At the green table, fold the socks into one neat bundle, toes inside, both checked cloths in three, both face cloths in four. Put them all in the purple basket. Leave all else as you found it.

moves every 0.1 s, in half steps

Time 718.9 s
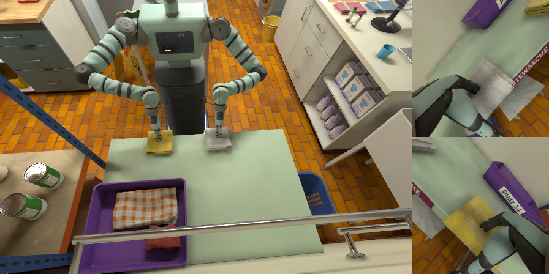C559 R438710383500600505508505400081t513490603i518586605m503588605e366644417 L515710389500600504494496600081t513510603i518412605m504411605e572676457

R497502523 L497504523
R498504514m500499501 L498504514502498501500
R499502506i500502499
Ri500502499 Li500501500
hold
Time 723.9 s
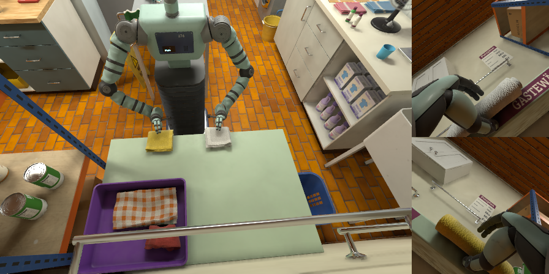C559 R439713382528518406501402482048t513509604i517571605m504569605e367686437 L516713387486518403499598518049t513491604i518430605m504430605e563698486

R499498502498500499500t500502500i500499500m500499500 L499498502t500492500i500506500m500503500
Rt500508500i500496500m500498500 Lt500498500i500502500
Rt499501500i500498500m500498500 Lt500496500i500505500m500505500
Rt500503500i500495500m500496500 Lt500493499i500505499m500503499
Rt500507499i500494500 Lt500499500i500502500m500502500
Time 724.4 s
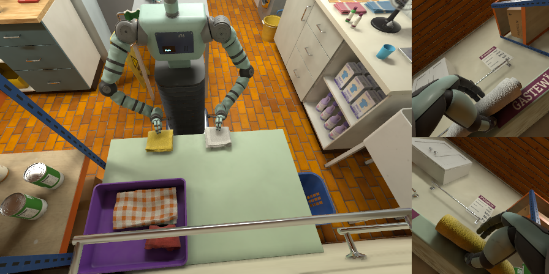C559 R439713382528517406501402482040t513514604i517567605m504566605e367686437 L516713387486518403499598518037t513486604i518436605m504435605e563698486

Rt500501500i501498500 Lt500495500i500503500m500502500
Rt500505500i500497500m500498500 Lt500502501i500499501m500500501
Rt500500501i500498500m500498500 Lt500499500i500502500m500502500
R501500503t500503500i500497500m500499500 Lt500497500
Rt500509498i500493499m500497499 L499500502t500492498i500506499m500503499
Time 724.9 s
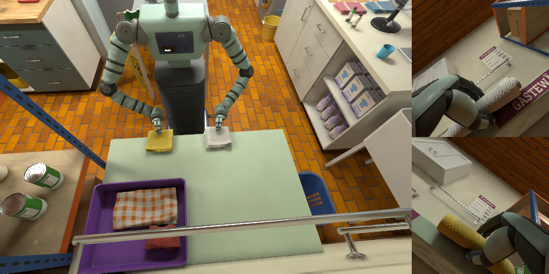C559 R439713382528517406501402482030t513519605i518561605m504562605e367686437 L516713387486518403499598518033t513483605i518438605m504437605e563698486

R499502502t501517496i500488498m500494499 Lt501483496i500510498m500505499
R498502504t502524492i500484496m500491498 L498502504t501482496i499511498m500506499
Rt502522491i500485495m500490497 Lt502480493i499513496m500508498
R499502502t501516493i499487495m500492498 L501502503t501489497i500508498m500506499
R499502502502500501500t501515494m500494499 L501502503502500501500t501491497i500509498m500505499
